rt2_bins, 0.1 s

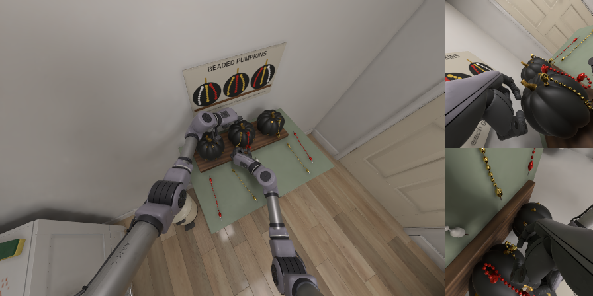R 611 -95 919, 97 -5 -24, 2 99 -15, 11, tips 15 28 109, 22 65 110, 5 44 74, -11 40 66, -27 38 60. L 731 -54 979, 39 -21 -90, -42 83 -37, 11, tips 15 -28 108, 23 -65 110, 5 -43 74, -11 -40 66, -27 -38 59. Base. Head 0 60. Camera 227 0 1592, 50 0 -87, 0 -100 0

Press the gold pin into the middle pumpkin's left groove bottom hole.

0 128 127 127 133 136 117 225 128 128 128 128 128 128 128 128 128 128 128 128 128 128 128 129 128 128 129 127 127 224 128 128 128 128 128 128 128 128 128 128 128 128 128 128 128 128 128 128 128 128
